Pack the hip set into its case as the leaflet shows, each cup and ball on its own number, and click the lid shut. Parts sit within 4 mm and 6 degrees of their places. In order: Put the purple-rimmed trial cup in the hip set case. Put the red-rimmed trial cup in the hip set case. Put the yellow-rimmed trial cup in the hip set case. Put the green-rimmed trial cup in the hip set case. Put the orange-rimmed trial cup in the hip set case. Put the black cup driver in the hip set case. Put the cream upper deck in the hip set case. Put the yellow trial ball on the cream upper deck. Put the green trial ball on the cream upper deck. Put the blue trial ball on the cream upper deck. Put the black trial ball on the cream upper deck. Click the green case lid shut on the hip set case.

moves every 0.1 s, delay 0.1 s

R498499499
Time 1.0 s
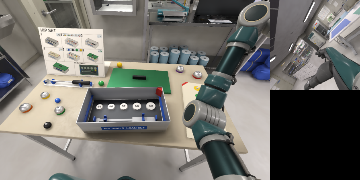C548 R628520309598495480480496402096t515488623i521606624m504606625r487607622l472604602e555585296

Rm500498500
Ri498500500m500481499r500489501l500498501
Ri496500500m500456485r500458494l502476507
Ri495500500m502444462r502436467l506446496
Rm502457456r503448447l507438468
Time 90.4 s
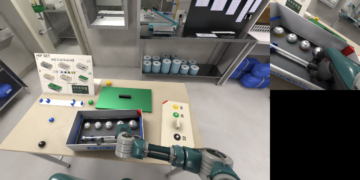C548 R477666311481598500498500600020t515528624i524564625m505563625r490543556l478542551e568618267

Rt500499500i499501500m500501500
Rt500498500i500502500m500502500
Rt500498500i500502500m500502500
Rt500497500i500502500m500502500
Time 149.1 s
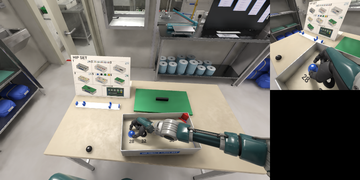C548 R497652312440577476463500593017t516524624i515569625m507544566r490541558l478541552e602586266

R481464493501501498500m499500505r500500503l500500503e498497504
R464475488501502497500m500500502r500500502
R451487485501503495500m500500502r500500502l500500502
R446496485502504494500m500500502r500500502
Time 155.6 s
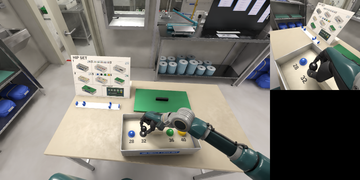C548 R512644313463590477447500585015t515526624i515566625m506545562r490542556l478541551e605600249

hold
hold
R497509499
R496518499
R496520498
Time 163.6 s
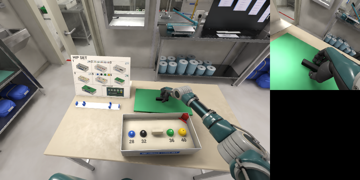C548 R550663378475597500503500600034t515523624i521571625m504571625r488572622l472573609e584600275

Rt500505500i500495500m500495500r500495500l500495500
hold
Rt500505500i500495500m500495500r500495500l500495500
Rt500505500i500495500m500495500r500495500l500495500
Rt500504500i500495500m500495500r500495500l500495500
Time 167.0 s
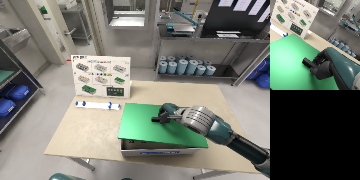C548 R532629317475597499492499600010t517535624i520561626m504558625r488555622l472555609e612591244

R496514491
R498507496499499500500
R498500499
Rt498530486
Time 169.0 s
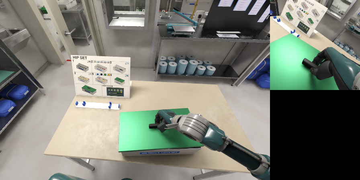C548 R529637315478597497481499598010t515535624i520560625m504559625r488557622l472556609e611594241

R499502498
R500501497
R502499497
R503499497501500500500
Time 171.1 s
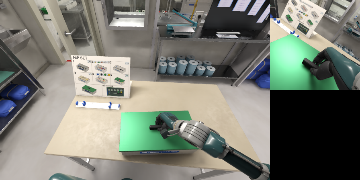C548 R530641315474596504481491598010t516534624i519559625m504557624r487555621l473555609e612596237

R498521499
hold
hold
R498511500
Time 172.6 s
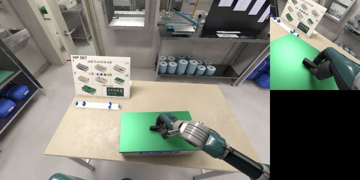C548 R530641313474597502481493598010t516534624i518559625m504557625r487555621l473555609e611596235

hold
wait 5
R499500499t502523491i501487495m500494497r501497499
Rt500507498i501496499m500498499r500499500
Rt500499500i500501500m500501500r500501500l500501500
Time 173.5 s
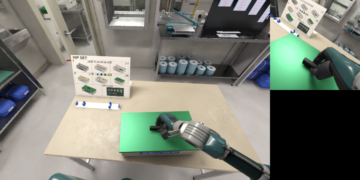C548 R531642313474597502481493598010t517534624i519559625m504558625r487555622l473555609e612596235

Rt500499500i499501500m500501500r500501500l500502500
Rt500499500i499502500m500502500r500502500l500503500
Rt500498500i500502500m500502500r500503500l500503500
Rt500496500i500504500m500504500r500504500l500504500
hold
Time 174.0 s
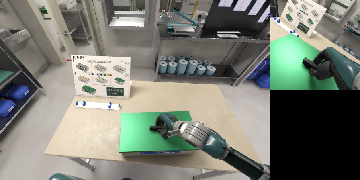C548 R531642313474597502481493598015t517531625i518562626m504560625r487558622l473557609e612596235

Rt499498500i501501500r500506500l500507500
Rt499500500i502500500l499507500
Rt499501500i502499500
hold
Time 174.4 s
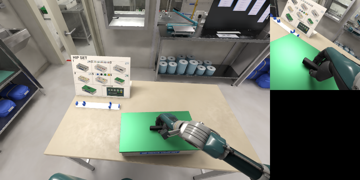C548 R531642313474597502481493598021t516528625i519565626m504563625r487564622l473564609e612596235

Ri501500500m500501501
Ri501500500
Rm500501500
R498497500t499498500i500503500m500503500r500503500l500503500
R497486501t499492500i500508500m500508500r500509500l500509500
R498474500t499487500i500513500m500514500r500511500l500514500
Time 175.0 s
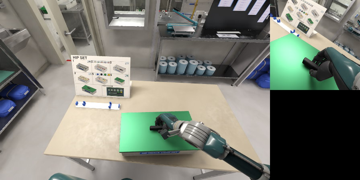C548 R531641314474597502481493598021t516529625i521565626m504565625r487565622l472567609e612596235

R501467497t500483500i500517500m500516500r501512500l501514500
R505464494t500482500i500518500m500517500r501514500l501513500
R510464489t500481500i500518500m500518500r500517500l500516497
R513467484t500481500i500517500m500518500r500520500l499517495
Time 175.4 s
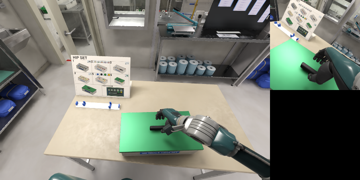C548 R532629313474597502482493598056t515511625i521583626m504582626r488580622l473584609e614591237

R515472483t500482498i500517498m500518499r500518500l499516494
R514478484
R512483487r500508499
R509487490r500505499
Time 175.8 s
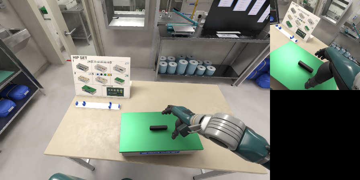C548 R538617306474597502482493598096t515490624i521604625m504604625r488602622l472603603e619581229

R504493494
hold
hold
hold
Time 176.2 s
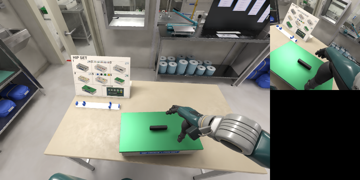C548 R541613304474597502481493598096t515488623i521606624m504606625r488607621l472603603e621578225

hold
hold
hold
hold
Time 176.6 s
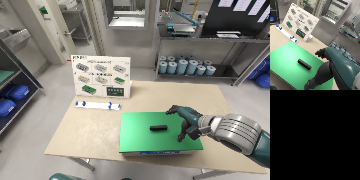C548 R541613304474597502481493598096t515488623i521606624m504606625r488607621l472603603e621578225

hold
hold
hold
hold
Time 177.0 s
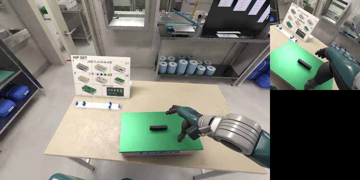C548 R541613304474597502481493598096t515488623i521606624m504606625r488607621l472603603e621578225

hold
hold
hold
hold
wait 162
done
